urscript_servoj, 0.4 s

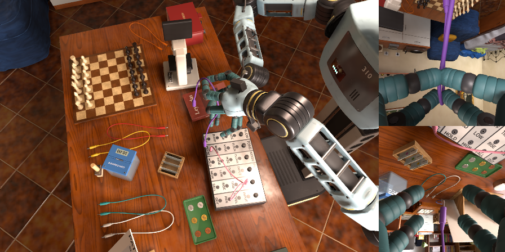R joints 72 43 -89 122 40 -63 -29, 489 -38 1005, 56 32 -76, -47 88 3, 38, tips 19 -25 131, 19 29 131, -19 26 131, -19 -29 131. L joints 100 39 -72 96 -78 53 88, 550 -12 1323, 41 -77 -50, 88 47 0, 0, tips 19 4 110, 19 -6 110, -19 -7 129, -19 6 129. Torso joints 774. Base. Camera 688 334 1874, -10 -43 -90, -96 27 -2
servoj([1.2596, 0.7475, -1.5509, 2.1280, 0.6904, -1.1057, -0.5103]) # right
rq_move(169) # right
set_thumb([0.019, -0.025, 0.131]) # right
set_index([0.019, 0.029, 0.131]) # right
set_middle([-0.019, 0.026, 0.131]) # right
set_ring([-0.019, -0.029, 0.131]) # right
servoj([1.7400, 0.6723, -1.2531, 1.6703, -1.3559, 0.9238, 1.5442]) # left
rq_move(255) # left
set_thumb([0.019, 0.004, 0.110]) # left
set_index([0.019, -0.006, 0.110]) # left
set_middle([-0.019, -0.007, 0.129]) # left
set_ring([-0.019, 0.006, 0.129]) # left
set_torso([0.774])
set_base([0.000, 0.000, 0.0000])

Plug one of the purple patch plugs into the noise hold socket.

servoj([1.2838, 0.6345, -1.5018, 1.8961, 0.8234, -1.0086, -0.6082]) # right
rq_move(192) # right
set_thumb([0.019, -0.021, 0.130]) # right
set_index([0.019, 0.022, 0.130]) # right
set_middle([-0.019, 0.020, 0.130]) # right
set_ring([-0.019, -0.022, 0.130]) # right
servoj([1.7401, 0.6730, -1.2528, 1.6715, -1.3557, 0.9237, 1.5444]) # left
set_thumb([0.019, -0.010, 0.097]) # left
set_index([0.019, 0.015, 0.088]) # left
set_middle([-0.019, -0.003, 0.128]) # left
set_ring([-0.019, 0.003, 0.128]) # left
